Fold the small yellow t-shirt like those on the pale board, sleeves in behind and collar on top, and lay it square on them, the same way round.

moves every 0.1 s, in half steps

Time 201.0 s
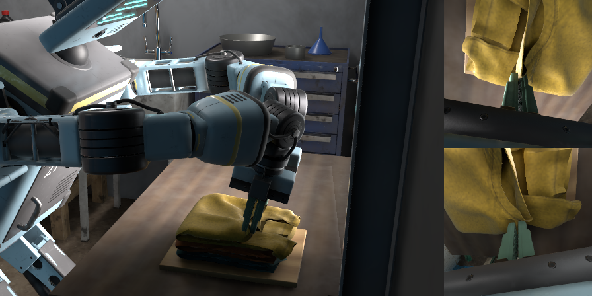C518 R515614484477597505595523481004e462556441 L523614517481598503404481519003e504559587

R497488501 L499486502503500508500
R498492499500500504500 L500492500502500505500
hold
hold
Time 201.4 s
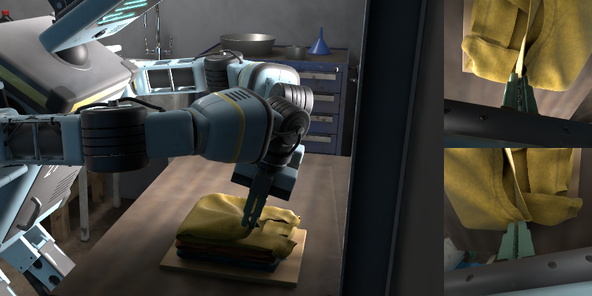C518 R515612484474596505594527481004e463556442 L523612517477597505405477519003e504559585

hold
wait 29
R499498502499500502500 L500498500
R499496502 L500496500499500502500
R500492500501498503500 L500492500500500504500
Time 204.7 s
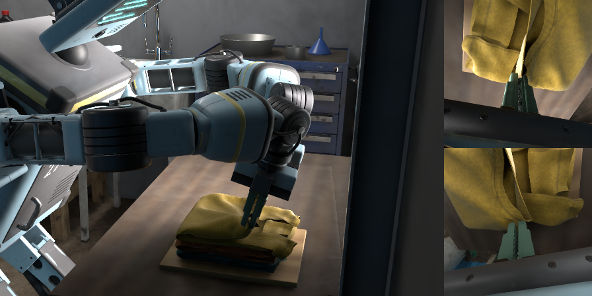C518 R515612485473596505594528481004e463556443 L523612517477597504405476519003e504559585

R503490499500500504500 L501490503500500504500
R503488499500500504500 L502488501500500504500
R502486501500500504500 L504486502501500507500
R504486500501500503500 L504486502501500507500
